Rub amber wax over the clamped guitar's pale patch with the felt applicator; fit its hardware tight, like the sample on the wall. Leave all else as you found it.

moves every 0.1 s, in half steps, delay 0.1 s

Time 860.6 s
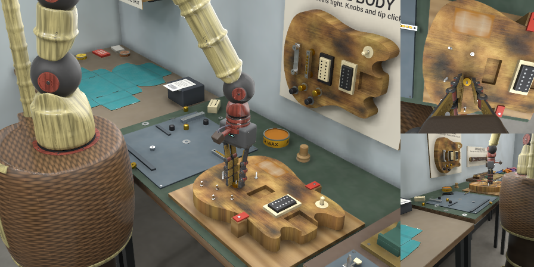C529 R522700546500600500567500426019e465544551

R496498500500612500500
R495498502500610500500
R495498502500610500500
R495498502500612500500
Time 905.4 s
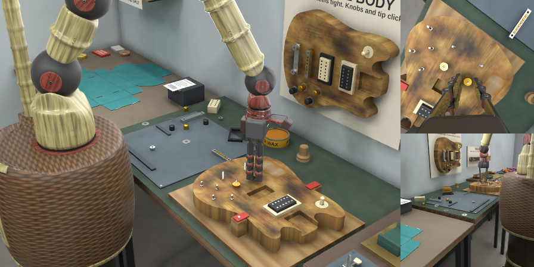C529 R537700557500600500533500594031e479543557

hold
R497496498501500498500
hold
hold
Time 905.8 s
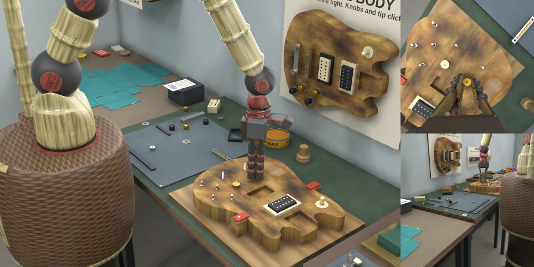C529 R537700557500600500523500597020e479543556

R497496498499524502500
R497496498499552502500
R497496498500580500500
R497496498500600500500
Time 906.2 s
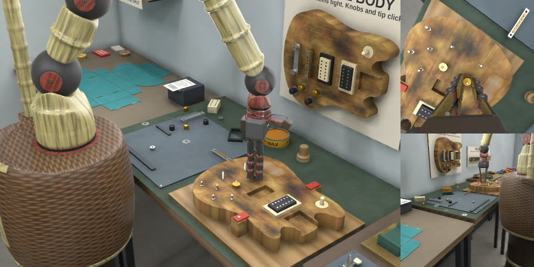C529 R537700557500600500540500592019e479543556

R497496498500610500500
R497496498499614502500
R497496498499614502500
R497496498500614500500
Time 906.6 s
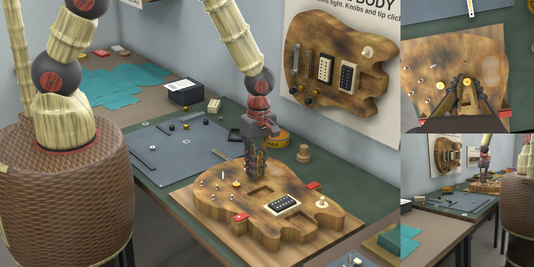C529 R537700557500600501593500538019e479543556

R497496498498614499500
R497496498499614502500
R496496500499614502500
R496496500500614500500
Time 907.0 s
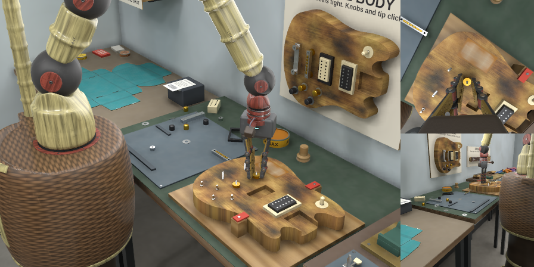C529 R537700557501600500590500457019e478543556

R496496500500614500500
R496496500500614500500
R496496500499612502500
R496496500499612502500
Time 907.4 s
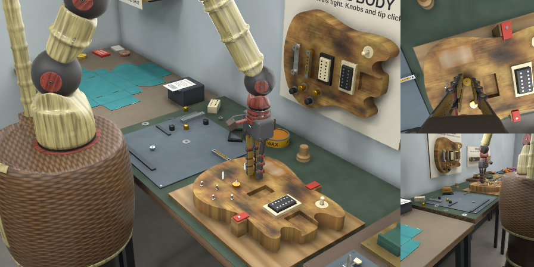C529 R537700557501600500528500404019e478543556

R496496500500614500500
R496496500500614500500
R496496500500612500500
R495496502500612500500
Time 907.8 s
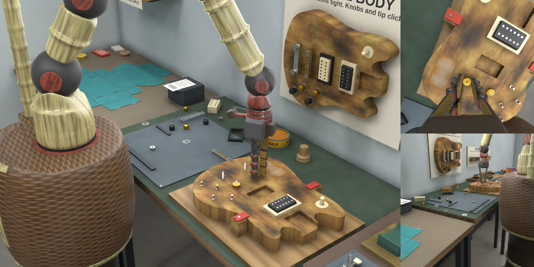C529 R537700557500600500447500415019e478544556

R495498502500612500500
R495498502500610500500
R495498502500610500500
R496498500499612502500
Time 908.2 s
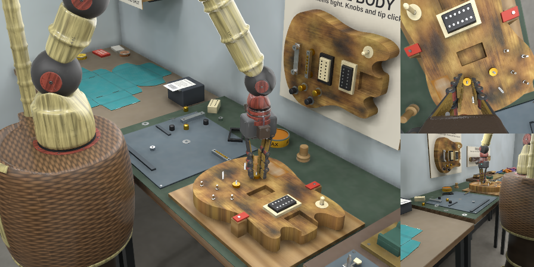C529 R537700557500600500402500482019e478544556

R496498500499612502500
R496498500498612499500
R496498500500612500500
R496498500500606500512
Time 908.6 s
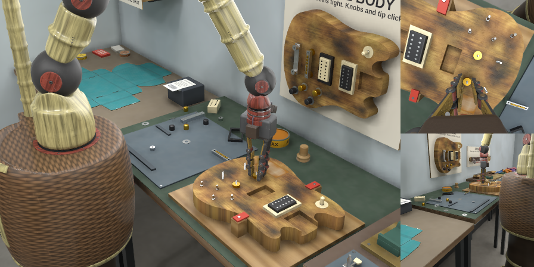C529 R537700557500600500420500561019e478544556

R496498500499588502500
R496498500499560502500
R496498500500512500500
R497496501498464499500
